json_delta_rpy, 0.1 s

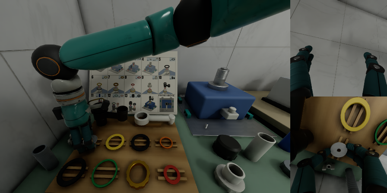R 455 24 11, -1 0 -100, -100 6 1, 38, tips 0 -28 145, 12 26 146, -12 27 146. L 357 34 901, 91 40 -10, 0 -22 -97, 126, tips 0 75 145, 12 -74 147, -12 -74 147. Base. Head -27 29. Camera 186 -42 281, 78 -40 -48, -46 -89 0

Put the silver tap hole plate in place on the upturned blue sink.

{"right": {"position": {"x": -0.1, "y": -0.3, "z": 4.5}, "grip": 0.18}}
